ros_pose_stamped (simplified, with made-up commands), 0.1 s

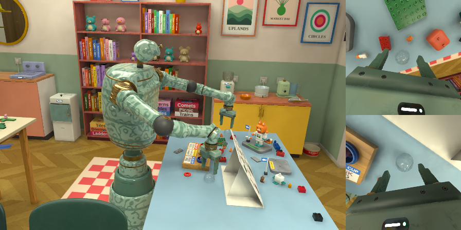R 522 -178 850, 0 0 -100, 81 -59 0, 77. L 545 455 868, -1 0 -100, -90 44 1, 76. Base. Camera 684 -1468 1590, -26 91 -33, 96 28 2
right_pose: {position: {x: 0.5224, y: -0.1779, z: 0.8498}, orientation: {x: -0.891, y: -0.453, z: 0.002, w: 0.001}}
right_gripper: {position: 0.0768}
left_pose: {position: {x: 0.5446, y: 0.4552, z: 0.8683}, orientation: {x: 0.529, y: -0.849, z: -0.004, w: 0.006}}
left_gripper: {position: 0.0764}
base: {forward: 0.0000, left: 0.0000, turn_left: 0.000}

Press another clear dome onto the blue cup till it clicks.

right_pose: {position: {x: 0.5225, y: -0.1782, z: 0.8496}, orientation: {x: -0.891, y: -0.453, z: 0.002, w: 0.001}}
left_pose: {position: {x: 0.5512, y: 0.4906, z: 0.8537}, orientation: {x: 0.560, y: -0.829, z: -0.004, w: 0.000}}
base: {forward: 0.0001, left: -0.0002, turn_left: 0.000}
